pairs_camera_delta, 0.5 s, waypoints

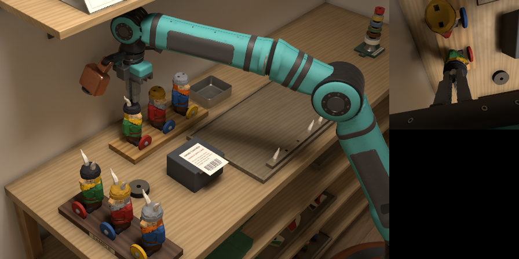R -172 -93 1539, -3 79 61, 75 42 -51, 10. Base. Camera 1043, 3 -79 -61

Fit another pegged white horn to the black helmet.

position x=+0 y=+5 z=+4 rotation rx=+0.0 ry=+0.1 rz=-0.3 grip=-10 | base forward=+0 left=-1 turn_left=+0.0
